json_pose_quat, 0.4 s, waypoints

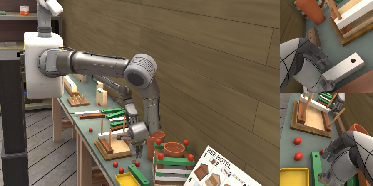R 446 -293 114, 0 0 -100, 42 91 0, 35, tips 14 25 134, 25 76 135, 6 76 135, -11 77 131. L 594 212 41, 0 0 -100, -22 98 0, 36, tips 14 -25 134, 25 -77 135, 7 -77 135, -11 -78 131. Camera -37 -1546 926, 34 88 -33, 94 -34 7
{"right": {"position": [0.446, -0.293, 0.114], "rotation": [0.001, -0.215, -0.977, 0.000], "gripper": 0.035, "thumb": [0.014, 0.025, 0.134], "index": [0.025, 0.076, 0.135], "middle": [0.006, 0.076, 0.135], "ring": [-0.011, 0.077, 0.131]}, "left": {"position": [0.594, 0.212, 0.041], "rotation": [0.001, -0.108, 0.994, 0.000], "gripper": 0.036, "thumb": [0.014, -0.025, 0.134], "index": [0.025, -0.077, 0.135], "middle": [0.007, -0.077, 0.135], "ring": [-0.011, -0.078, 0.131]}}

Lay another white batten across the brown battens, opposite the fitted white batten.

{"right": {"thumb": [0.014, 0.024, 0.133]}, "left": {"position": [0.596, 0.204, 0.019], "rotation": [0.001, -0.109, 0.994, 0.000], "thumb": [0.014, -0.025, 0.135]}}
